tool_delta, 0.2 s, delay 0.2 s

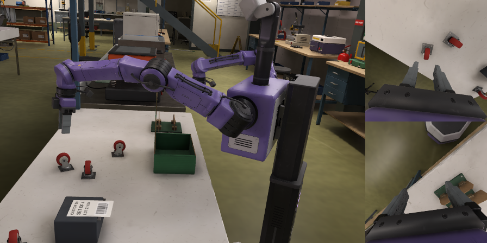R 110 506 1702, 0 100 0, -44 0 -90, 94. L -409 461 1143, -9 99 -6, 52 0 -85, 40. Base. Camera 626, 2 33 94, 100 -7 0

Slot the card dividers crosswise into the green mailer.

R492508500500500477465 L503501530500500500503 B500500500
